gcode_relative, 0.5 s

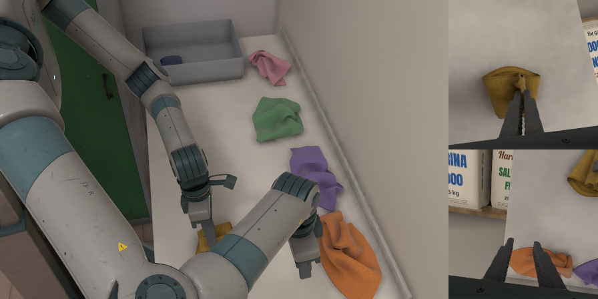R 545 -466 172, 17 -2 -99, 14 99 0, 38. L 393 -285 58, 12 -23 -97, -26 -95 20, 5. Base. Camera 258 -855 1029, 20 65 -73, 95 -30 -1

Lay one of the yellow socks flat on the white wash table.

T2 G91 G1 X-0.9 Y-1.2 Z-6.6 A0.6 B0.4 C-0.2 S2.8
